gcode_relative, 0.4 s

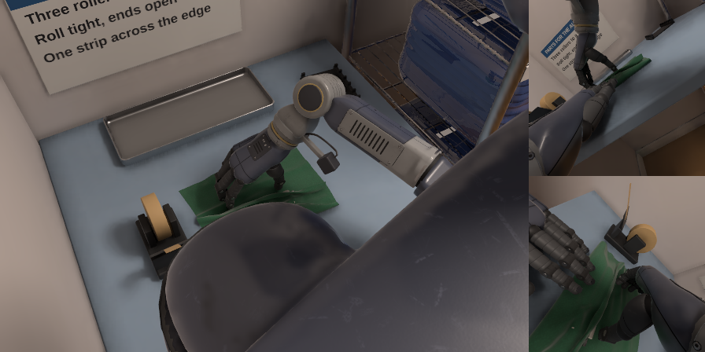R 486 48 867, 12 2 -99, 6 100 2, 83, tips 15 -2 124, 21 96 125, 4 96 125, -12 96 121, -27 97 106. L 334 43 810, 45 0 -89, -89 0 -45, 29, tips 55 -104 74, 27 -144 97, 5 -153 102, -17 -145 97, -40 -123 85. Base. Camera -54 265 1643, 57 -25 -78, -44 -90 -3

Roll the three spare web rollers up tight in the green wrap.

T1 G91 G1 X-16.2 Y0.4 Z0.0
T2 G91 G1 X0.0 Y0.0 Z0.0 A0.0 B0.0 C0.0 S27.1
T2 M100 (index) -0.4 1.0 0.2
